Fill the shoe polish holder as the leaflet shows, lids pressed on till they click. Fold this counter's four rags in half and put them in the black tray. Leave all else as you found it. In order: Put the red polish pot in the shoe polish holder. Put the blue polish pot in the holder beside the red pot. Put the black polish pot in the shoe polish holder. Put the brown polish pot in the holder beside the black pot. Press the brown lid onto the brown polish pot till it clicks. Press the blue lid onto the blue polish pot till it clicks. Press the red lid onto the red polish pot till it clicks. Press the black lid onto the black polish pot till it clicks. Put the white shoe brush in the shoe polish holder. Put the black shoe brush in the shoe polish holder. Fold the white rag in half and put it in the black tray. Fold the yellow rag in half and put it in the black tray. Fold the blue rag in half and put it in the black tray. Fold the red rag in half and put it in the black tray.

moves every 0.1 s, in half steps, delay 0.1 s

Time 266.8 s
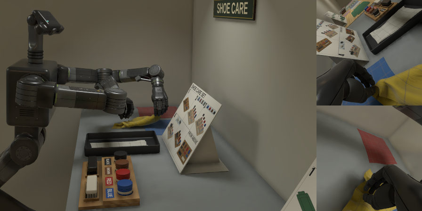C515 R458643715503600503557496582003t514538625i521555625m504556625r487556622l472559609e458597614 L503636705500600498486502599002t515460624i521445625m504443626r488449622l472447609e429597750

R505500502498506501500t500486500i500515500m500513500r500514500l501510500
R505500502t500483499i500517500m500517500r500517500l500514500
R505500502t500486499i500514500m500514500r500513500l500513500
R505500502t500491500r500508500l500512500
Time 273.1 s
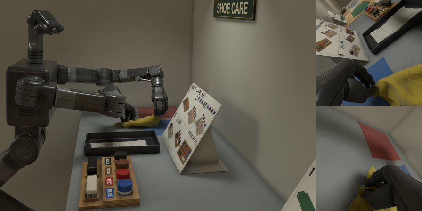C515 R461652716502600502560497580000t517546621i521560625m504558624r487555621l472558610e457601616 L503636705500600498486502599002t515460624i521445625m504443626r488449622l472447609e429597750

Rt501520490
R499498498t501518491i500484494l500498500
Rt501516493i500486495m500493498r500499500
Rt501514494i500487495m500494498
R498496496t500512495i499488496
R498494496t500511495i500488496r500499500
R498490496t500510496i500489496m500495498
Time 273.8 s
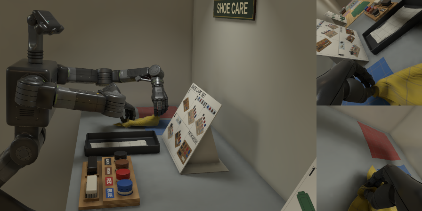C515 R461652716502600502560497580000t517546621i520560625m504557625r487553621l472555610e457601616 L503636705500600498486502599002t515460624i521445625m504443626r488449622l472447609e429597750

R495484496t500509497
R494478497t500508497i500490497m501497499
R493476495t500507497
R493476495i499491497l500499500
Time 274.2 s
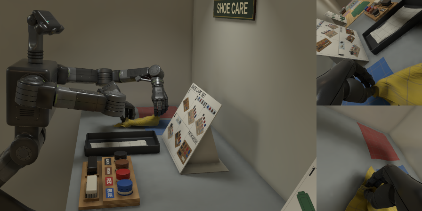C515 R460650715502600502560497580000t517546622i521559626m504555624r487552621l472555610e457600616 L503636705500600498486502599002t515460624i521445625m504443626r488449622l472447609e429597750

R495478494t499506498m500498499
R495478496t499505498i499492497
R495478496
R495480496t499504499i500493498
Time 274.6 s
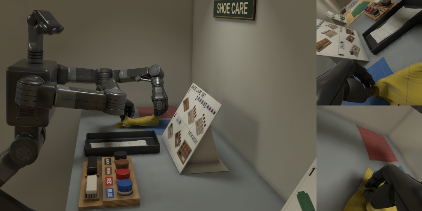C515 R459646715502600502560497580000t517545622i521559626m504555624r487552621l472554610e458598615 L503636705500600498486502599002t515460624i521445625m504443626r488449622l472447609e429597750

R495484496
hold
R496494497r500499500
Rt500503499m500499500
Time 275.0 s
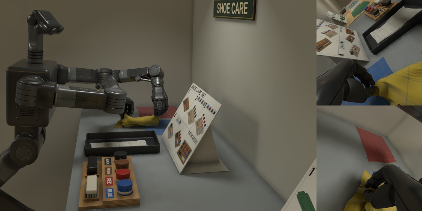C515 R459643714502600502560497580000t516544623i521558626m504555624r487552621l472554610e458597615 L503636705500600498486502599002t515460624i521445625m504443626r488449622l472447609e429597750

Rt499502499i499495498
Rt499501500
Rt499500500i500496499
Rt500501500
hold
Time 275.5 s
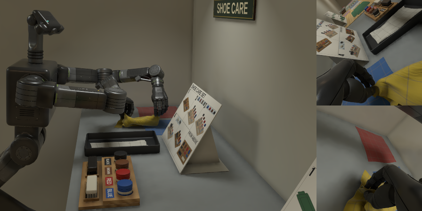C515 R459643714502600502560497580000t515543623i521557625m504555625r487551621l472554610e458597615 L503636705500600498486502599002t515460624i521445625m504443626r488449622l472447609e429597750

R498496496t501500500l500499500 L496494497
R497490495500498500500t500499500i499498499 L496488497
R493480490500494500500m500501500e505484493 L494478497
R490470485500488500500i500499500 L490466494
R488462481500486500500 L487456493
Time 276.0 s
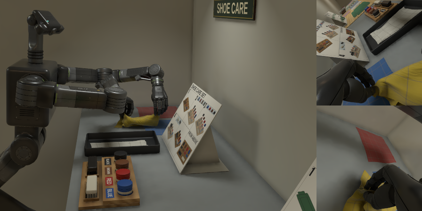C515 R458641714501600502559498581000t515541624i521556625m504555625r487551621l472553610e459596614 L502635705500600498486502599002t515460624i521445625m504443626r488449622l472447609e429597751

R487458480500484500500t500503500i500498500m500499500 L486450491
R486456482502484499500e510472479 L488450490
R486458482502484499500t500502499e510456479 L487450493
R485458481500484500500t500502499r500499500l500499500e509452478 L487450493
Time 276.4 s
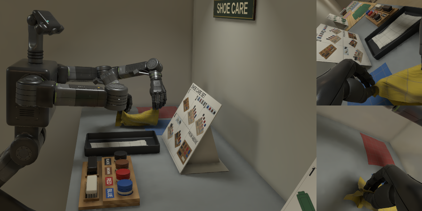C515 R456634711502600502550497586000t515541624i521556625m504556625r487551621l472553610e460591610 L500626704500600498486502599002t515460624i521445625m504443626r488449622l472447609e429594752

R486458478500484500500t500501500r500498500e507462478 L486452491
R485460476500482500500t500501500 L486450489
R485464476500482500500i500499500 L486450491
R482468473501484502500 L486450491
